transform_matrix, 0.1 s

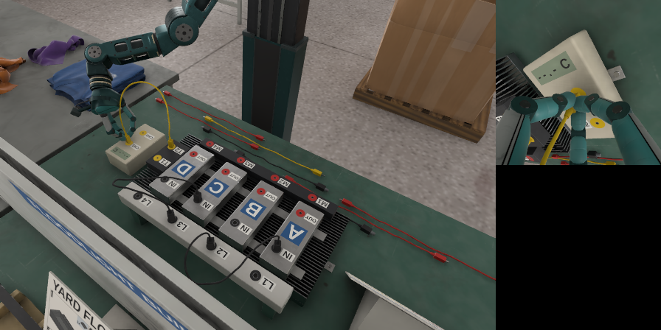R 513 -178 88, 4 35 -93, -88 -43 -21, 2, tips 0 -12 150, 1 1 149, -12 7 150. Base. Camera 917 548 769, -57 -36 -74, -55 83 3
matrix: 0.478 -0.877 0.044 0.513 -0.828 -0.434 0.354 -0.178 -0.292 -0.206 -0.934 0.088; gripper: 0.002; thumb: 0.000 -0.012 0.150; index: 0.001 0.001 0.149; middle: -0.012 0.007 0.150
base: 0.000 0.000 0.000

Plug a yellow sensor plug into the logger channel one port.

matrix: 0.477 -0.878 0.038 0.512 -0.829 -0.435 0.352 -0.176 -0.293 -0.199 -0.935 0.080; gripper: 0.020; thumb: -0.002 0.016 0.130; index: -0.012 -0.006 0.141; middle: 0.019 -0.018 0.118
